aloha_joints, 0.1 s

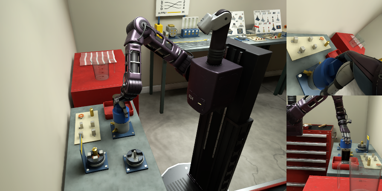R joints 134 15 -146 117 103 -75 157, 435 -164 125, 0 0 -100, 16 -99 0, 81, tips 13 -12 102, 18 92 103, 3 92 104, -11 89 101, -23 85 87. Torso joints 644. Base. Camera 689 590 703, -38 -76 -53, -90 45 0
[2.338, 0.264, -2.546, 2.043, 1.793, -1.301, 2.734, 1.00, 0.013, -0.012, 0.102, 0.018, 0.092, 0.103, 0.003, 0.092, 0.104, -0.011, 0.089, 0.101, -0.023, 0.085, 0.087, 0.644, 0.000, 0.000, 0.000]

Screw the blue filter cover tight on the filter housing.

[2.370, 0.306, -2.552, 2.143, 1.632, -1.242, 2.640, 1.00, 0.013, -0.017, 0.099, 0.018, 0.098, 0.099, 0.003, 0.096, 0.102, -0.011, 0.096, 0.099, -0.023, 0.093, 0.082, 0.643, 0.000, 0.000, 0.000]
